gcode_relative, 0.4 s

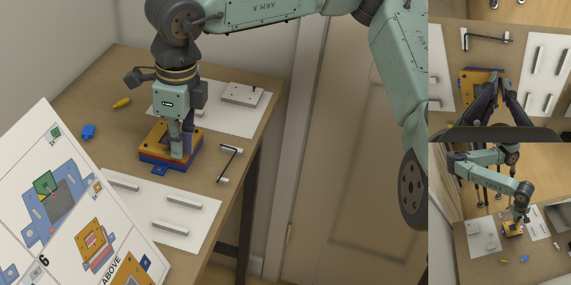R 607 -167 46, 0 0 -100, 17 99 0, 5. Base. Camera 494 461 594, 6 -76 -64, -99 -10 3

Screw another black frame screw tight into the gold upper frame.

G91 G1 X0.1 Y0.4 Z0.1 A0.0 B0.0 C-4.6 S0.0
